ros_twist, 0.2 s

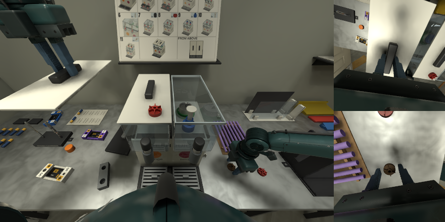R 328 -300 10, 0 0 -100, -100 0 0, 48. L 395 256 423, 0 -1 -100, 0 -100 1, 21. Base. Head 0 41. Camera 114 0 532, 75 0 -66, 0 -100 0

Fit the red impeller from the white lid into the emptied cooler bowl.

right_twist: {linear: {x: 0.001, y: 0.000, z: 0.010}, angular: {x: 0.00, y: 0.00, z: 0.00}}
right_gripper: {position: 0.048}
left_twist: {linear: {x: 0.000, y: 0.000, z: 0.000}, angular: {x: 0.00, y: 0.00, z: 0.00}}
left_gripper: {position: 0.000}
cmd_vel: {linear: {x: 0.000, y: 0.000}, angular: {z: 0.00}}
head: {pan: 0.00, tilt: 0.00}
